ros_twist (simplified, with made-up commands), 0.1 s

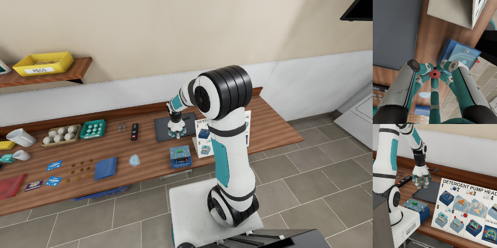R 516 126 189, 1 -1 -100, -80 59 -1, 20, tips 0 -18 146, 18 -6 146, 10 14 146, -11 14 146, -17 -5 146. Base. Camera 18 172 881, 63 -14 -76, -21 -98 0

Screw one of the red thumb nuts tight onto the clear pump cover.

twist: {linear: {x: -0.203, y: -0.123, z: -0.047}, angular: {x: 0.01, y: 0.02, z: 0.65}}
gripper: {position: 0.005}
thumb: {thumb_x: 0.000, thumb_y: 0.000, thumb_z: 0.000}
index: {index_x: 0.000, index_y: 0.000, index_z: 0.000}
middle: {middle_x: 0.000, middle_y: 0.000, middle_z: 0.000}
ring: {ring_x: 0.000, ring_y: 0.000, ring_z: 0.000}
little: {little_x: 0.000, little_y: 0.000, little_z: 0.000}
cmd_vel: {linear: {x: 0.000, y: 0.000}, angular: {z: 0.00}}
